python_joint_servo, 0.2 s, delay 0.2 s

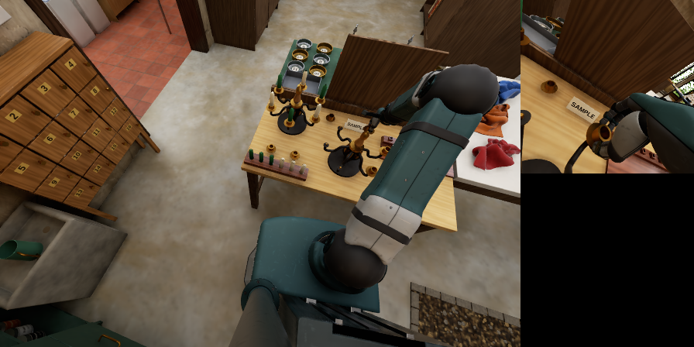R joints 21 49 94 1 2, 658 -206 157, -1 3 -100, 92 -38 -2, 27, tips 15 25 124, 24 68 125, 6 67 125. Torso joints 736. Base. Camera 1 183 886, 43 8 -90, 17 -98 0
arm.servo_j([0.359, 0.864, 1.644, 0.010, 0.043])
arm.gripper.move(0.027)
arm.move_thumb(0.015, 0.025, 0.124)
arm.move_index(0.024, 0.068, 0.125)
arm.move_middle(0.006, 0.067, 0.125)
torso.move(0.736)
base.move(0.000, 0.000, 0.000)

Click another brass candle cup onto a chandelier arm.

arm.servo_j([0.343, 0.819, 1.634, 0.065, 0.041])
arm.gripper.move(0.041)
arm.move_thumb(0.015, 0.019, 0.124)
arm.move_index(0.024, 0.075, 0.125)
arm.move_middle(0.006, 0.075, 0.125)
